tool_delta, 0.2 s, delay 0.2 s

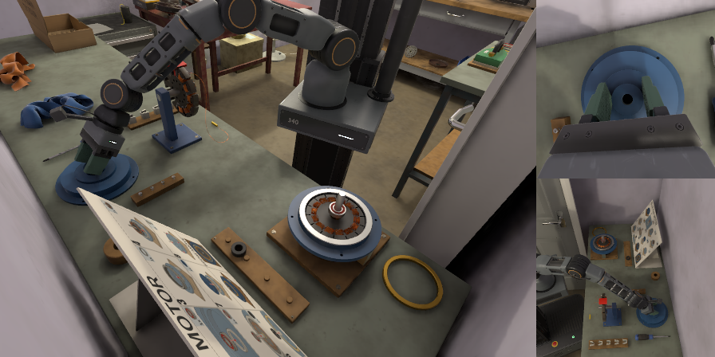R -419 493 559, -48 75 -47, -70 0 71, 48. Base. Camera 547, 4 68 73, 100 -5 0

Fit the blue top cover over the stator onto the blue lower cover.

R512497484501500499490 B500500500
